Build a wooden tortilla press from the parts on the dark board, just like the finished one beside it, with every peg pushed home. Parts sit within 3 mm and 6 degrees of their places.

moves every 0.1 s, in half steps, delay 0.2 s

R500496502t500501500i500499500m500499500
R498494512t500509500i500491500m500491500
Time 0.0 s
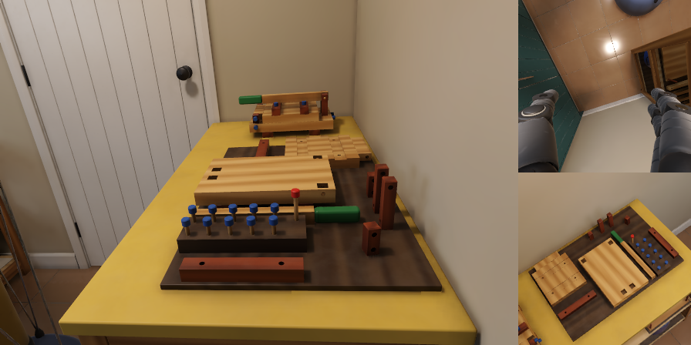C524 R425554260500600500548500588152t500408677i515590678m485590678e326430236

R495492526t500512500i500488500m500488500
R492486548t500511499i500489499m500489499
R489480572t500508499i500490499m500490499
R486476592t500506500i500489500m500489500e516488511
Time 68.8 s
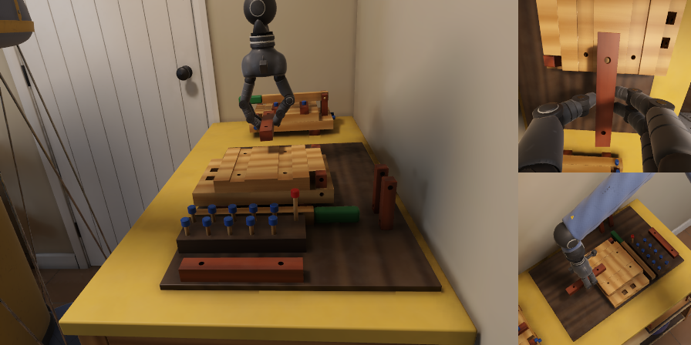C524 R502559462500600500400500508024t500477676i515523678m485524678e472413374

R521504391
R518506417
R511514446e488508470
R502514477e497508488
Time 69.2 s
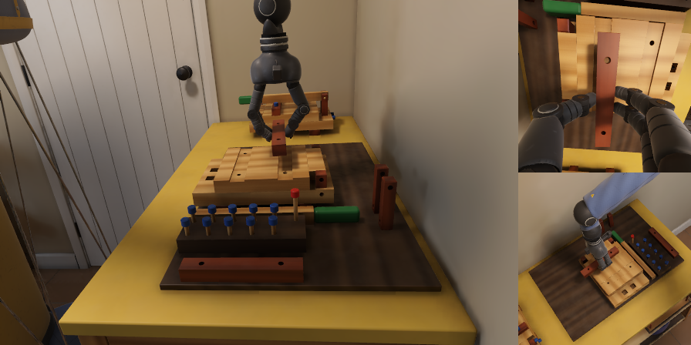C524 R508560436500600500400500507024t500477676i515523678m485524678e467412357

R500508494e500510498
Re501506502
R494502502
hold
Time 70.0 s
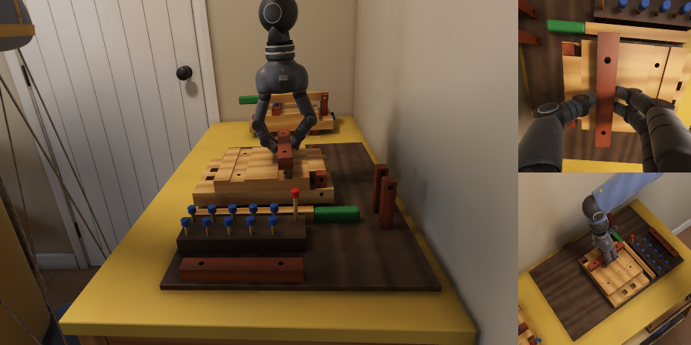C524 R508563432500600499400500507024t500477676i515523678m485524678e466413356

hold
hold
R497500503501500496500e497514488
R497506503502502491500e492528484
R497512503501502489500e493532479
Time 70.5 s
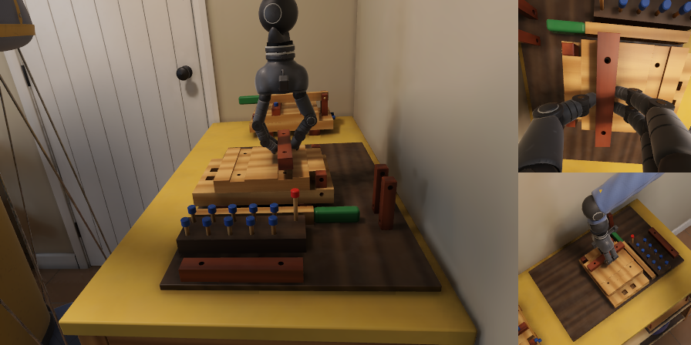C524 R508563433501600499400501507024t500477676i515523678m485524678e466414355

R495516503501502489500e494536483
R497508505500502492500e496526491
R495512503e499518498
R497504503e501510502
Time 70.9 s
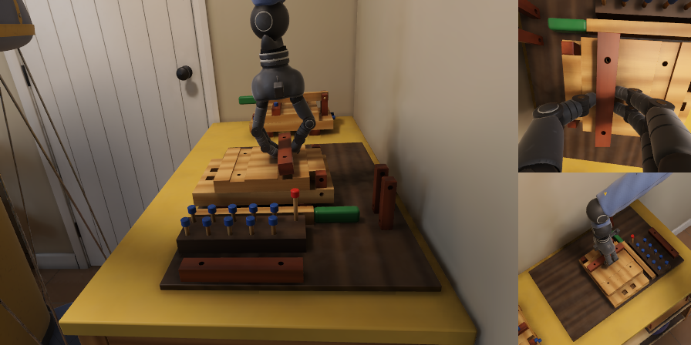C524 R508567433508600500401508508024t500477676i515523678m485524678e464420352

R492502502501500502500e500508500
R496498501502500508500
R498504501502500514500
R502500501502500516500
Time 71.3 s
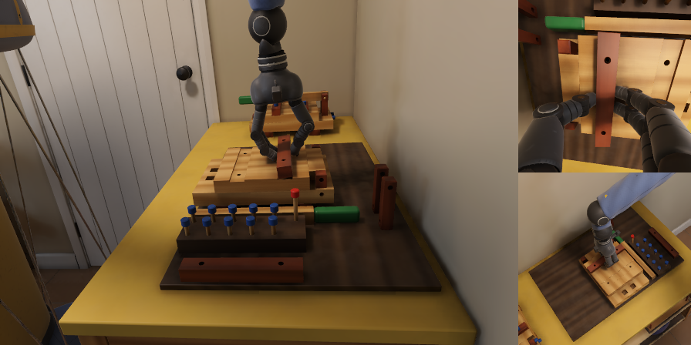C524 R508568433504600501400504508024t500477676i515523678m485523678e464421352

R502500501502500514500
R501500502500500508500
hold
hold
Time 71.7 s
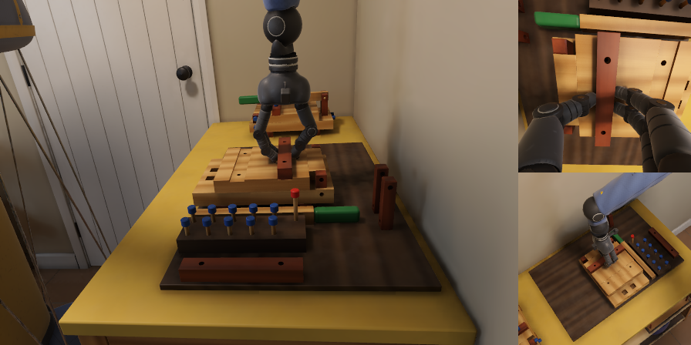C524 R508569433496600501400496509024t500477676i515523678m485524678e466422354

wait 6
R498500501t500510496i500491497m500491497
Rt500501500i500499500m500499500
Rt500499500i500501500m500501500
Rt500498500i500503500m500503500
Rt500497500i500504500m500504500
R496498501t500491500i500508500m500508500
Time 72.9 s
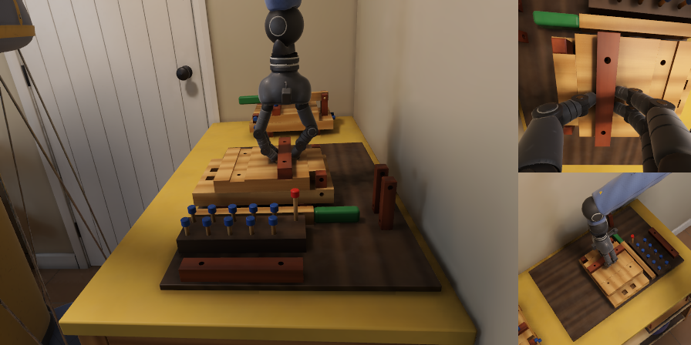C524 R508569433496600501400496509027t500475676i515525678m485525678e466422355

R496488501t500489501m500506500
R497476497500502500500t500489501i500504500
R494464485500508500500t500496501
R486458469500518500500t500500501
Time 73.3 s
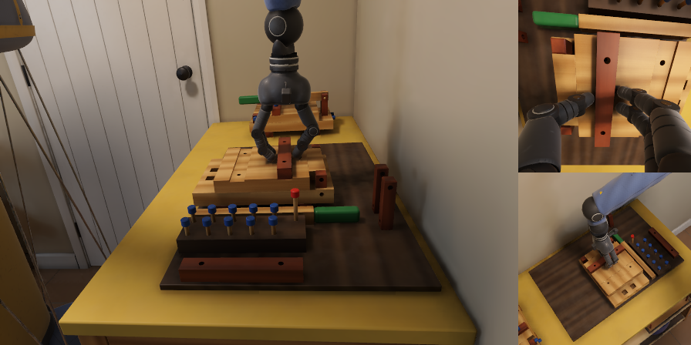C524 R508567433496600501400496509043t500466676i515532678m485532678e465421354

R478460440501532502500t500502500
R472468416501544502500
R466482399501552504500e447498406
R464492394501556504500e440502406
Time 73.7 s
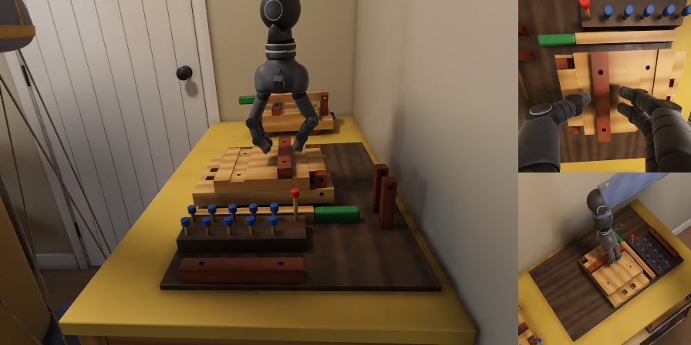C524 R505560423496600502404495526045t500465677i515533678m485533678e458418339

R464496392501556504500
R461500390501556504500
R463496390501556502500
R464496392501554502500e420506415
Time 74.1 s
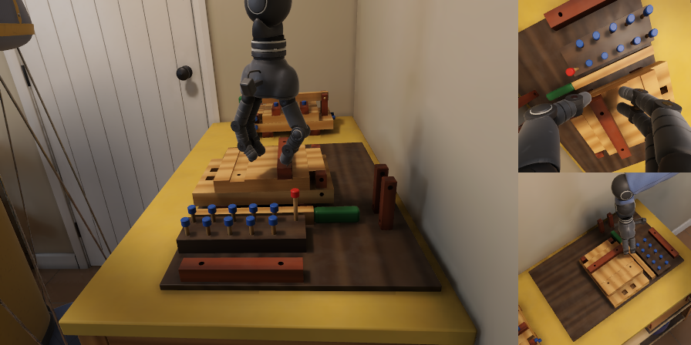C524 R498559400495600505422493563045t500465677i515533678m485533678e443419318

R462502392501556504500e422506423
R466510399503556503500e424516431
R471534412502556501500e434526445
R475558428502556499500e451530463
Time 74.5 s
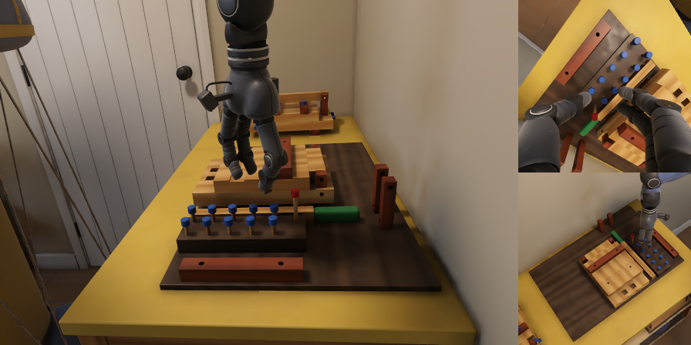C524 R490559376496600508455491589045t500465677i515533678m485533678e425421300

R480578445502554501500
R486582460502548500500
R487568474502536499500
R490540484501524498500
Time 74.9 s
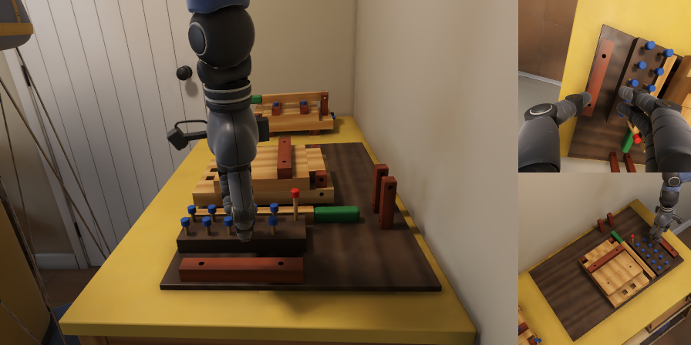C524 R486575361499599512498488599045t500465677i515533678m485533678e417428295

R494516493499512498500
hold
R499496504
hold
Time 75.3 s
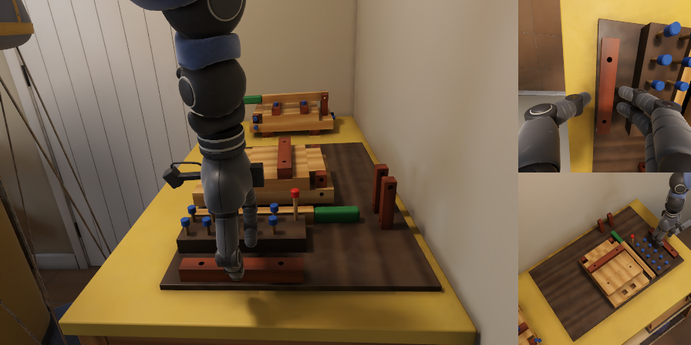C524 R485581358501599512509488599045t500465677i515533678m485533678e416431294

hold
hold
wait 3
R497504505e511500510
R498514507502500499500e511502510
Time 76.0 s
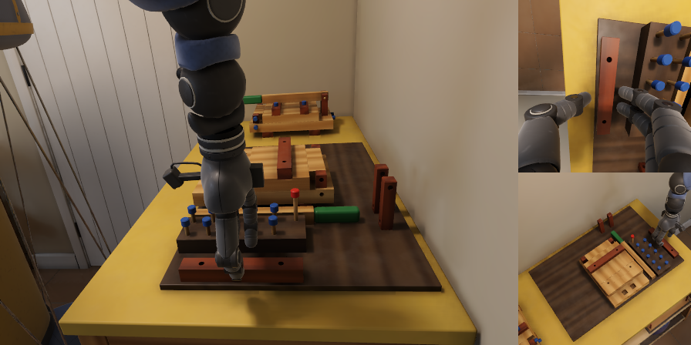C524 R485581359501599512509488599045t500465677i515533678m485533678e416431294

R496524509502502499500e511508510
R493530506
R497520505
R499512502
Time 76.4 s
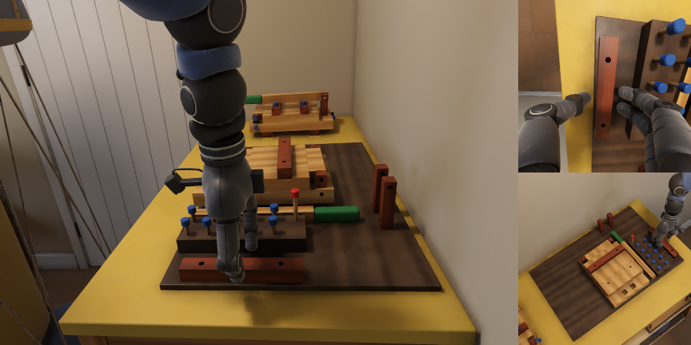C524 R484586360501599513510487599045t500465677i515533678m485533678e418432296

R496504501
hold
hold
R499496502
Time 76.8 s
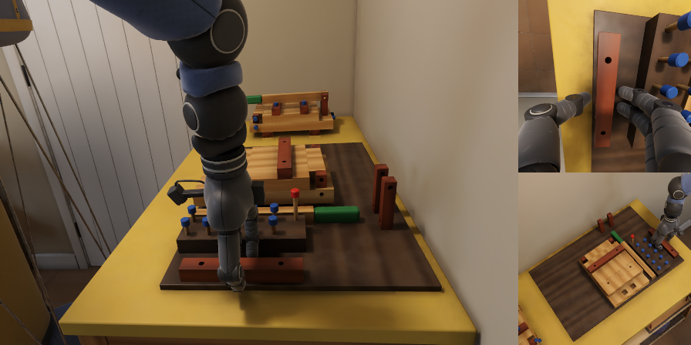C524 R484589360501599513510487599045t500465677i515533678m485533678e419433296

hold
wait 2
Rt500508500i500492500m500492500
R498498501t500512500i500488500m500488500
Rt500512500i500488500m500488500
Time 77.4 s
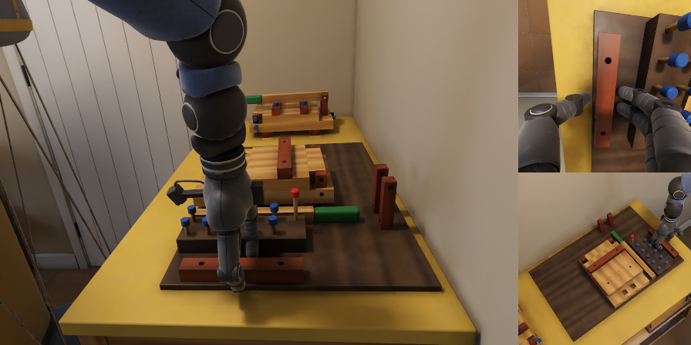C524 R484589360501599513510487599041t500467677i515531678m485531678e419433296

Rt500503499i500498499m500498499
Rt500508496i500494497m500494497
Rt500517493i500488495m500488495
Rt500521491i500484494m500484494
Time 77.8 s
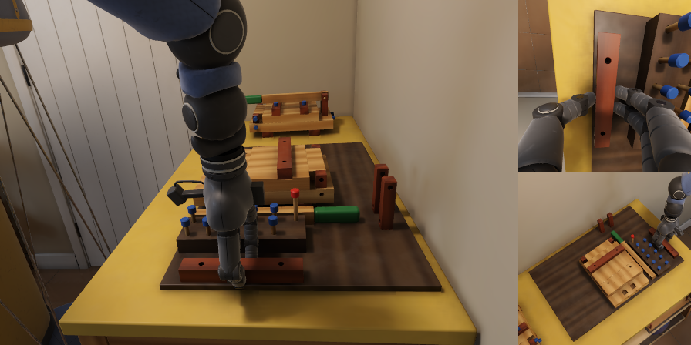C524 R484589360501599513510487599027t500475676i515524678m485524678e419433296

Rm500485495
Rt500521492i500483495m500484495
hold
hold
R499494502
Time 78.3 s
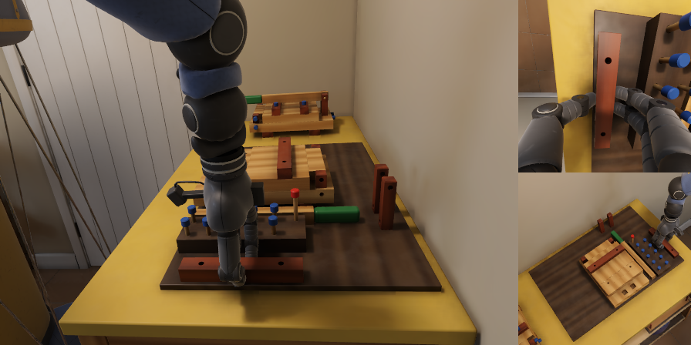C524 R484589360501599513510487599024t500476676i515523677m485523677e419433296

R499484502
R497470505499498498500
R497446511499486498500
R497422519498474501500
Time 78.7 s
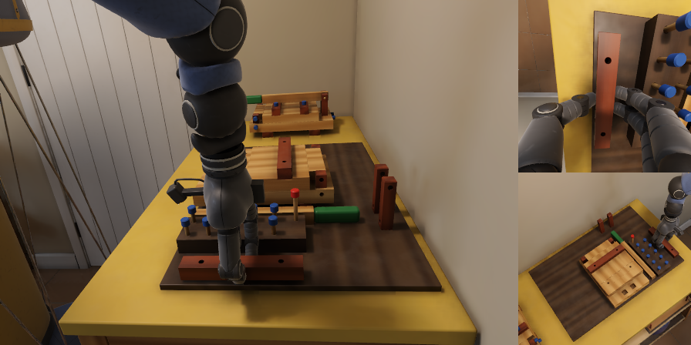C524 R484586360501599513509487599024t500476676i515523678m485523677e418432295

R500402533496458501500e509460502
R500396548494446500500e524454514
R499410566494438500500e538462525
R497432585496436499500e556470541
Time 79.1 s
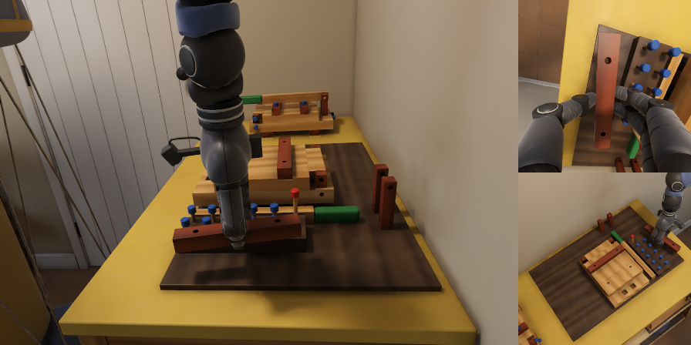C524 R484568366499599510481490598024t500476676i515523678m485523677e418424295

R496464606496434499500
R500480620496436499500
R497494625495438497500
R496496629495436497500e588498593
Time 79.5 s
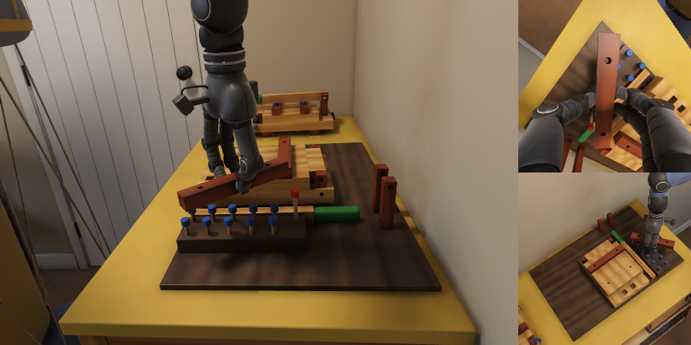C524 R484559387496600506438493578024t500476676i515523678m485523677e432420306

R493496626497438497500e582492594
R495496625499438496500e574496594
R494498621498438494500e569500598
R496498613498444494500
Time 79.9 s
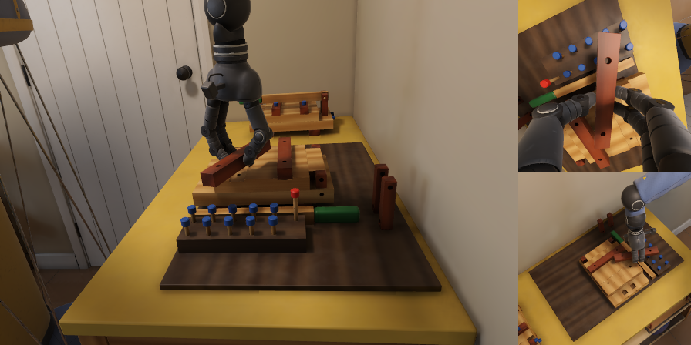C524 R484559414497600502409496542024t500476676i515523678m485523677e450419327

R496506590499456496500
R497512561499470498500
R496514532502484499500
R497510511
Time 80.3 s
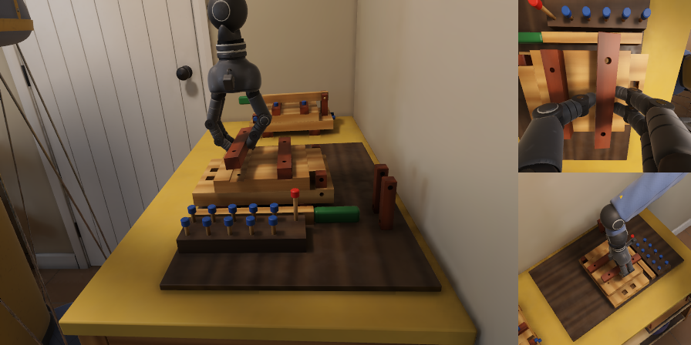C524 R484562434499600500400499507024t500476676i515523678m485523677e461419344

R496504501
hold
R497496503499500498500
hold
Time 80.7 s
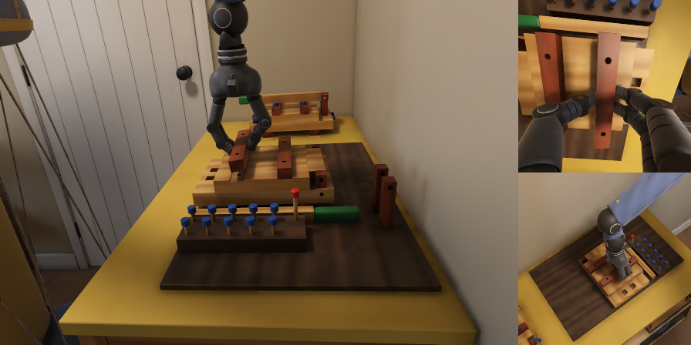C524 R484563434499600501400499506024t500476676i515523678m485523677e461421345

hold
hold
hold
hold
hold
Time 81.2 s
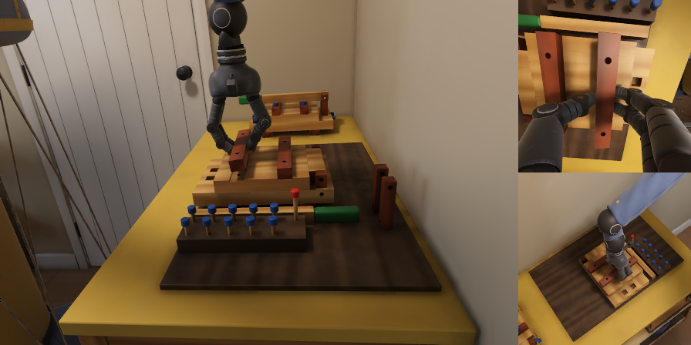C524 R484563435500600501400500506024t500476676i515523678m485523677e461421345

R498502501
R498508501498502501500
R496514501
R497516503498502499500
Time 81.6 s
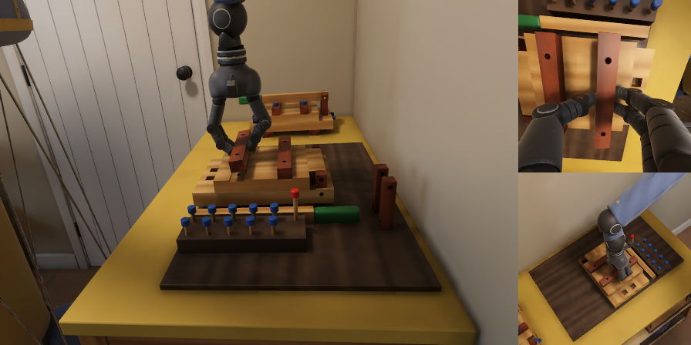C524 R484564434500600500400500507024t500476676i515523678m485523677e461421345

R498514501
R498510501
R494506502e500504500
R492502502501500502500e501502502
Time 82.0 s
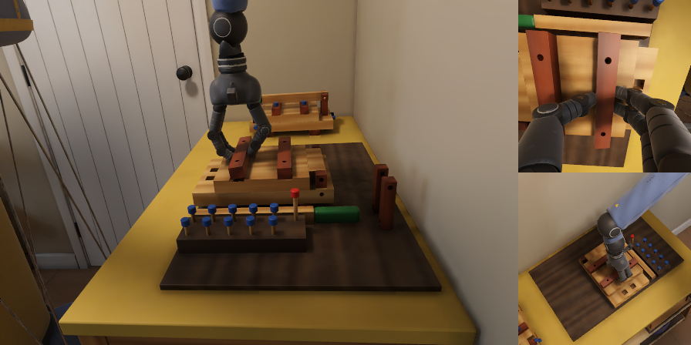C524 R484568434500600499400500508024t500476676i515523678m485523677e462424347

R494500502500500508500e504500507
R499500502502500514500e504504509
R502500501502500516500
R502502501502500514500
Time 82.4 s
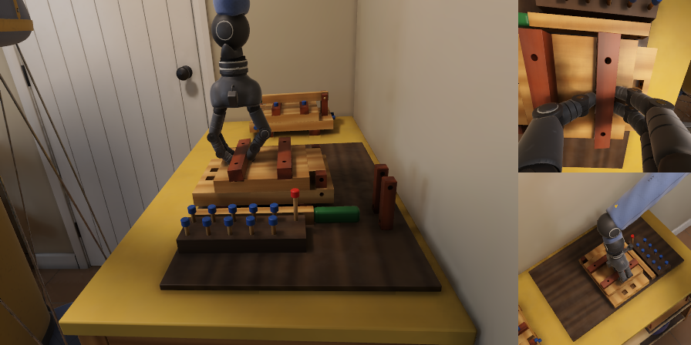C524 R483569434495600500400495508024t500476676i515523678m485523677e462423348

R500504500500500508500
R498504501499500504500
hold
hold
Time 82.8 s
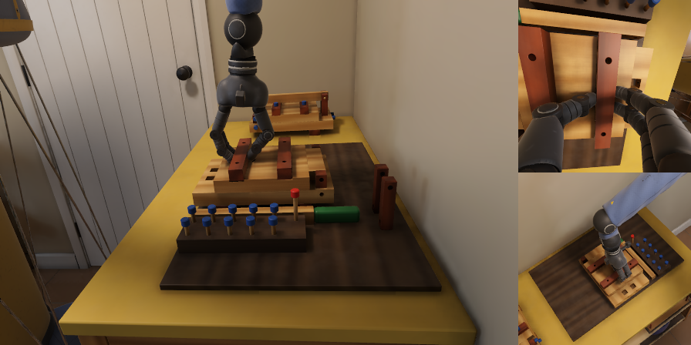C524 R484568434489599500401489508024t500477675i515523678m485523678e463424349

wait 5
R496500501500500500500
R496498501499500498500
R496496501498500492500
R497496503499500488500
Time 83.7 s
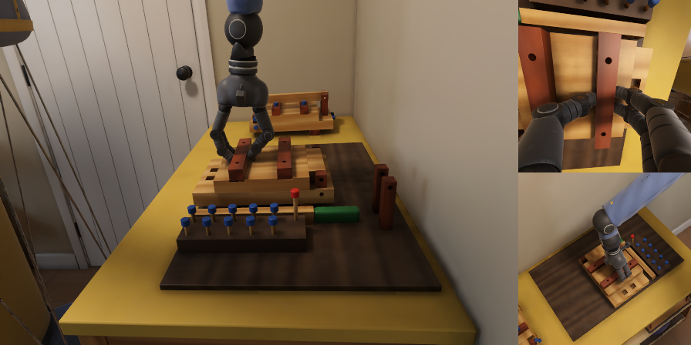C524 R484568434489599500401489508024t500477676i515523678m485523678e463424349

R497500503
R496502501
R494502502
R492504502
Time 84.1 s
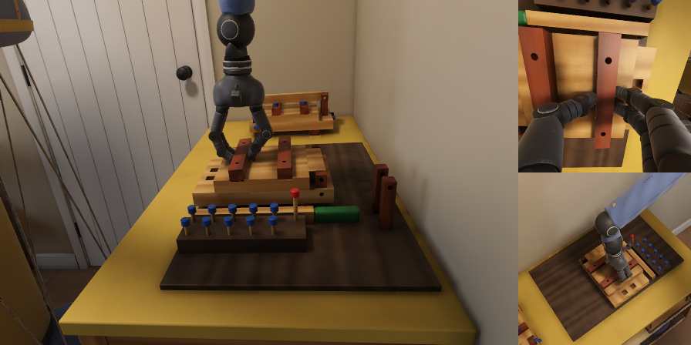C524 R483569434495600500400495508024t500477676i515523678m485523678e462424348

R494506502500500508500
R498508501500500516500
R498510501501500518500t500520492i500482493
R498512501502500516500
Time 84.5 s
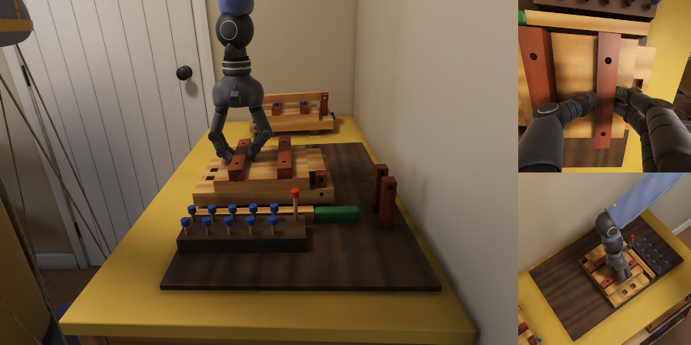C524 R483569435492600500401492508024t500477676i515523678m485523678e463424349

Rt500520492i500483494m500483494
R494512500500500506500
hold
hold
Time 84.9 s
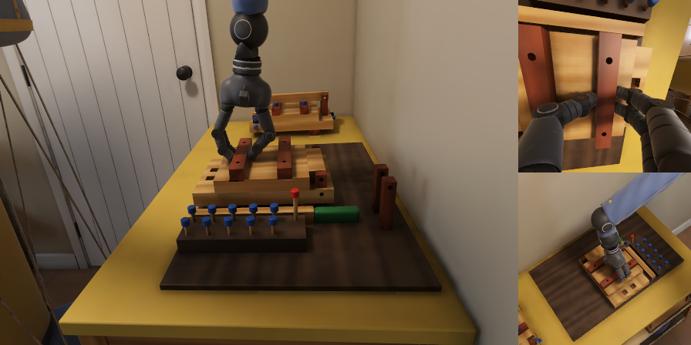C524 R484568434485599501401485508024t500478675i515524678m485524678e463424350

hold
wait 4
R492508500501500502500
R492506500499500498500
R490504501497500490500
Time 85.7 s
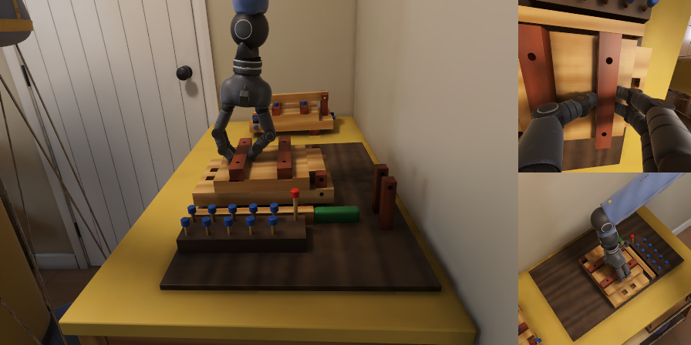C524 R484568434485599501401485508024t500477675i515524678m485524678e463424349

R490502501498500484500
R490504501498500486500
R492506500499500490500
R492508500
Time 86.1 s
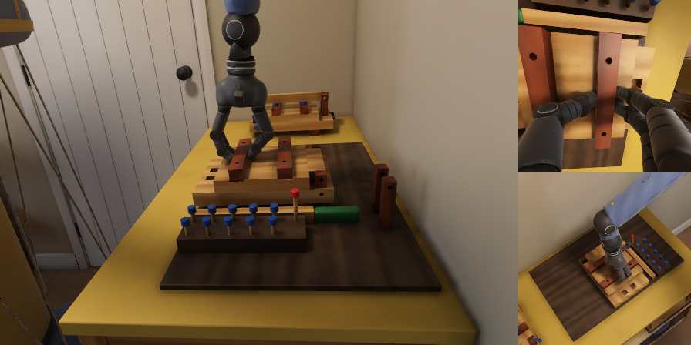C524 R483569434494600500400494508024t500477675i515524678m485524678e462424348

R492510500
R494510500500500508500
R496512499500500516500
R496514499501500518500e509508520
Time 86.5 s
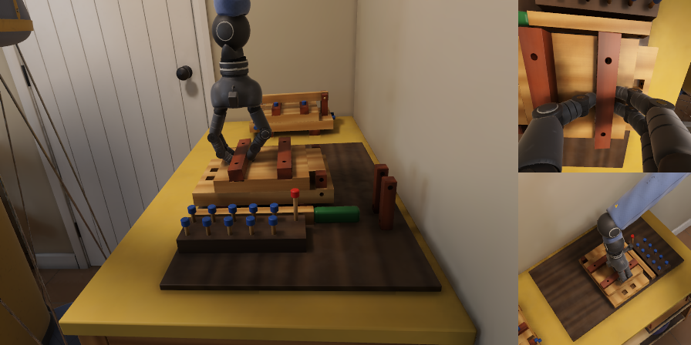C524 R483569434497600500400497508024t500476675i515523677m485523677e462425347

R496516499501500518500e509512520
R494518500
R492518500
hold
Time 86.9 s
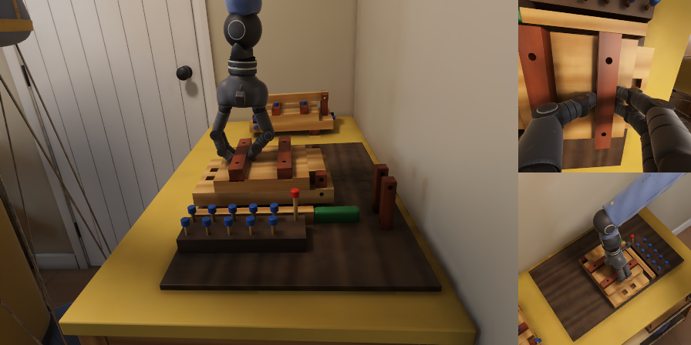C524 R484569434487599501401487508024t500478674i515524678m485524677e463424349

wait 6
R490514501
R490512501501500504500
R490510501499500498500
R490510501500500492500
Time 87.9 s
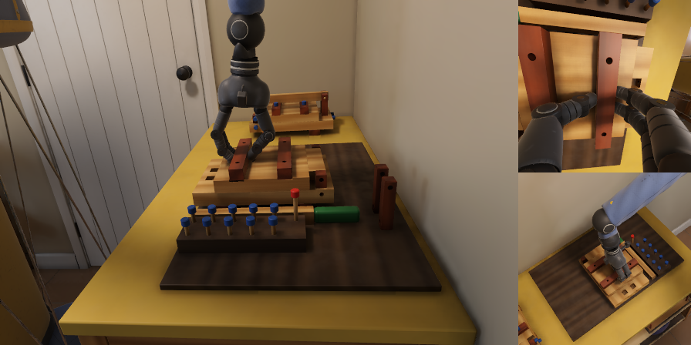C524 R484569434488599501401488508024t500478674i515524678m485524678e463424349

R490512501
R492516500500500500500
R490516501
R488518501500500506500
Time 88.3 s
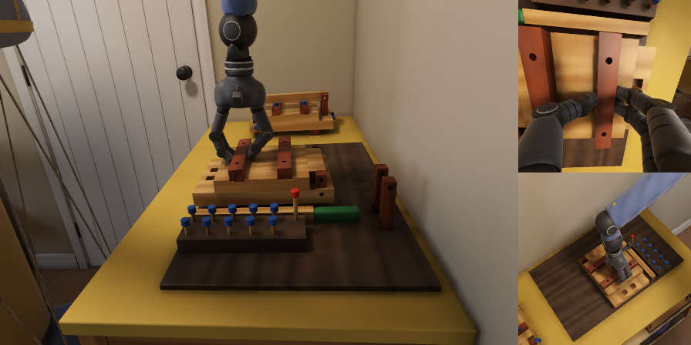C524 R484569434493600501401493508024t500477674i515524678m485524678e462424348

R490520501502500514500
R492522500501500520500
R492524500501500520500
R492524500501500518500
